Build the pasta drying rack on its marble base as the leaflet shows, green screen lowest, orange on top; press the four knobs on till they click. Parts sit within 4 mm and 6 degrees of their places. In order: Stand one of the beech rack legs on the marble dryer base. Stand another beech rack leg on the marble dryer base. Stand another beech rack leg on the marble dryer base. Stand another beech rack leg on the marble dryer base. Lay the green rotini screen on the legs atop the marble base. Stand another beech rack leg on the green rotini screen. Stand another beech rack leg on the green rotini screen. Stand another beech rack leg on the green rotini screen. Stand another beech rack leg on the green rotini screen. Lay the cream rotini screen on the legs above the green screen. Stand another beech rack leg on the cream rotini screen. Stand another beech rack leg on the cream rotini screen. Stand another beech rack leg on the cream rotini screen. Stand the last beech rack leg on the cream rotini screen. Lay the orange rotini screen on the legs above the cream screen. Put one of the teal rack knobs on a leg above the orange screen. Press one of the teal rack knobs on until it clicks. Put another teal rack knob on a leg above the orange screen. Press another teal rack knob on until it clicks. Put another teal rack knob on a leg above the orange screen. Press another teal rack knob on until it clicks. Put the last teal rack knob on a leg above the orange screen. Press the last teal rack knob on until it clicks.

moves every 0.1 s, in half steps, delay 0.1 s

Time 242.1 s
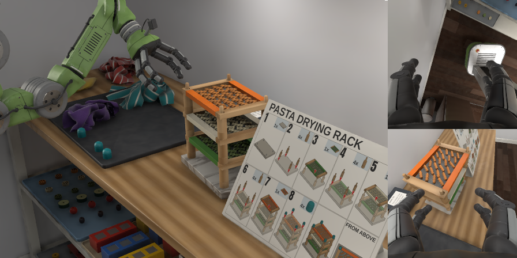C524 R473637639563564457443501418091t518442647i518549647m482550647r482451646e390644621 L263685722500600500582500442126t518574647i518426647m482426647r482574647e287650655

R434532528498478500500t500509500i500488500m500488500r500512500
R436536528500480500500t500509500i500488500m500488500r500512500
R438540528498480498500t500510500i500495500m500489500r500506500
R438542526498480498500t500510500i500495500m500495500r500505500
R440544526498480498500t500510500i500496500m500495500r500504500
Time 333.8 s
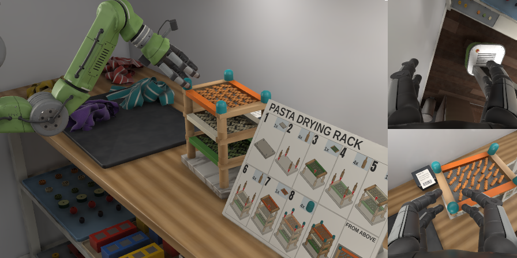C524 R490636638571570505508500400037t518474646i518526647m482527647r482473646e398648611 L263685722500600500582500442126t518574647i518426647m482426647r482574647e287650655

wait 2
R498504498t500502500i500497500m500497500r500502500
R498508498t500505500i500495500m500495500r500504500
R498506496i500495500m500495500
R498502498500502500500t500505500i500495500m500495500r500504500
R498500498500504500500t500504500i500495500m500495500r500504500
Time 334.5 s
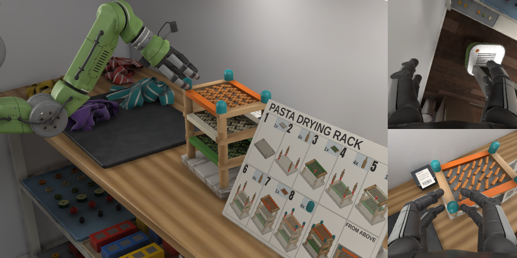C524 R490638638571570505507500400027t518478646i518522647m482522647r482477646e397649611 L263685722500600500582500442126t518574647i518426647m482426647r482574647e287650655

Rt500504500i500495500m500495500r500504500
R500500498502502500500t500504500i500495500m500495500r500504500
R500500498502504500500t500504501i500495500m500499500r500504501
R498498498500504500500t500504500i500495500r500499500
R498498500500504500500t500505500i500495500
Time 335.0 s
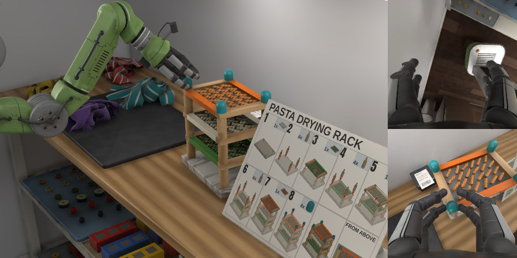C524 R490638638572570503504500400012t518485647i518514647m482519647r482480647e397649611 L263685722500600500582500442126t518574647i518426647m482426647r482574647e287650655

Rt500506500i500495500
R498500498500502500500t500505500i500494500
R498500498500504500500t500505500i500494500
R498498498i500497499m500498499
R498494498t500503498i500496497m500493497r500506498
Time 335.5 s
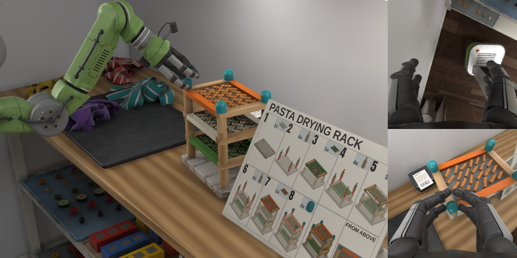C524 R490638638572570501501500400000t518493647i518507647m482519647r482479646e397649612 L263685722500600500582500442126t518574647i518426647m482426647r482574647e287650655

R498492498t500506496i500490494m500487495r500511496
R498492498500496500500t500510494i500485492m500482493r500517494
R498492498500492498500t500503499i500495498m500492498r500506499
R498492498500492498500t500501500i500498500m500495499r500503500
R498494498500492500500t500500499r500504499
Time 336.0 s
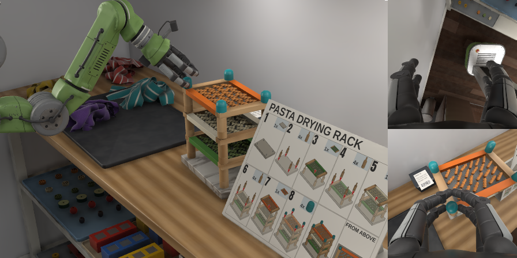C524 R490637638572570503505500400000t518494646i518506645m482517646r482480646e398648611 L263685722500600500582500442126t518574647i518426647m482426647r482574647e287650655

R498496498500494500500t500501499i500498499
hold
Ri500497499
hold
hold
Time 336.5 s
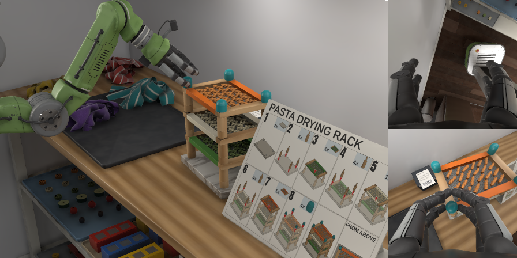C524 R490636638572570506508500400000t518492646i518506646m482517647r482480647e398648611 L263685722500600500582500442126t518574647i518426647m482426647r482574647e287650655

hold
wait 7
R498504498t500499500i500501499m500497499r500503499
R498508498500502500500t500487502i500513501m500507500r500495500
R498506498500504500500t500475501i500527501m500517500r500486500
R498498500500504500500t500473500i500530501m500520500r500483500
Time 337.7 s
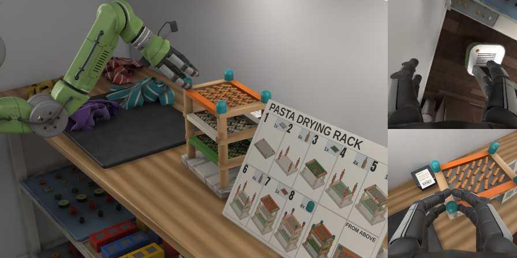C524 R490637638572569505507500400012t518485647i518512646m482520647r482477646e397649611 L263685722500600500582500442126t518574647i518426647m482426647r482574647e287650655

R498472500i500521500
R496444500
R485428513t500498500
R472426530
R455446551500498500500e500468534
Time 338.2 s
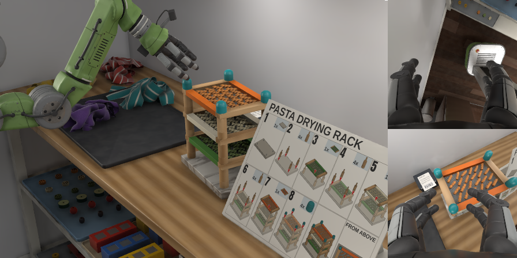C524 R488626640572569504506500400060t518462646i518538647m482538647r482462646e400640615 L263685722500600500582500442126t518574647i518426647m482426647r482574647e287650655

R438474570e489490541
R433488578e479498541
R433492578e474492536
R437492576e472490534
R442494568500498502500e478492533
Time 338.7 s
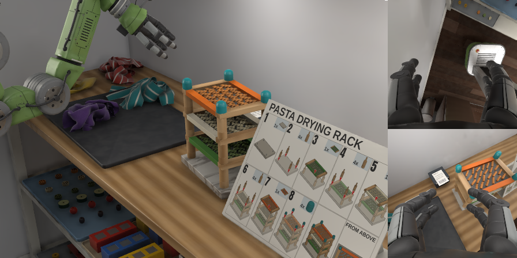C524 R472620660572569504506500400060t518462647i518538647m482538647r482462646e394637625 L263685722500600500581500442126t518574647i518426647m482426647r482574647e288650655

R455496551e486496529
R470496534502498500500
R485498517
hold
hold
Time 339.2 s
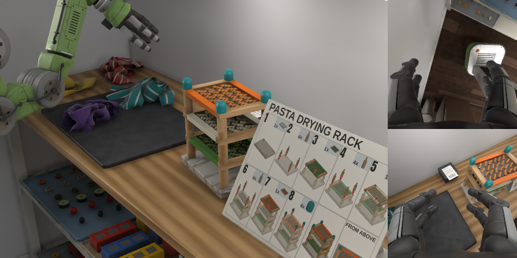C524 R463619671572569505507500400060t518462647i518538647m482538647r482462646e392637630 L263685722500600500582500442126t518574647i518426647m482426647r482574647e288650655

hold
hold
hold
R498498498
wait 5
R502500498
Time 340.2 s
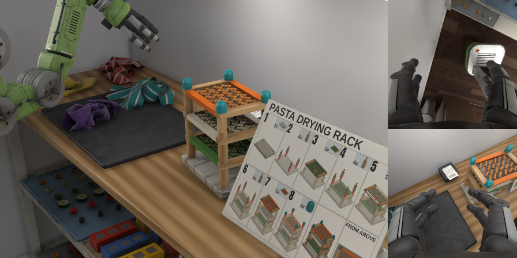C524 R463619671572569506508500400060t518462647i518538647m482538647r482462646e392637630 L263685722500600500582500442126t518574647i518426647m482426647r482574647e288650655

hold
hold
hold
hold
hold
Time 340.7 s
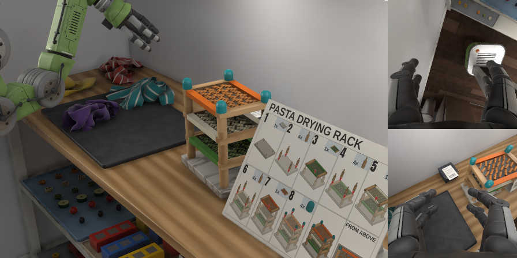C524 R463619671572569506508500400060t518462647i518538647m482538647r482462646e392637630 L263685722500600500582500442126t518574647i518426647m482426647r482574647e288650655

hold
hold
hold
hold
hold
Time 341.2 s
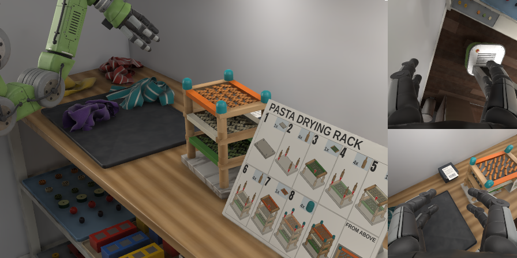C524 R463619671572569506508500400060t518462647i518538647m482538647r482462646e392637630 L263685722500600500582500442126t518574647i518426647m482426647r482574647e288650655

done
